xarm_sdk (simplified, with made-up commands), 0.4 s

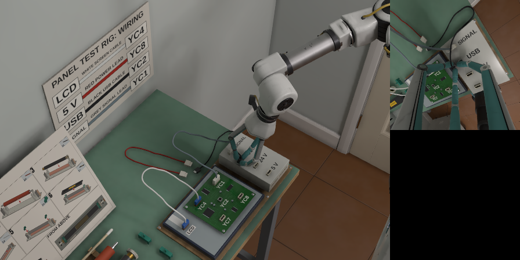R 480 -222 74, 24 11 -96, -94 -22 -26, 10, tips 0 -11 200, 10 6 201, -10 6 201. Base. Camera 142 731 1437, 29 -56 -78, -89 -46 0
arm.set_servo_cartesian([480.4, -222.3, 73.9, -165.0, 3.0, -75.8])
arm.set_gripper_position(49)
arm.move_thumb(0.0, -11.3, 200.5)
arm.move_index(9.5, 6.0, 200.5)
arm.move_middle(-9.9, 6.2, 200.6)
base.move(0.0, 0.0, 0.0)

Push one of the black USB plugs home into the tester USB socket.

arm.set_servo_cartesian([480.1, -224.0, 83.2, -168.3, 2.4, -80.5])
arm.set_gripper_position(0)
arm.move_thumb(0.0, 2.6, 195.3)
arm.move_index(-0.9, -2.9, 195.4)
arm.move_middle(3.4, -4.5, 194.3)
base.move(0.0, 0.1, 0.0)
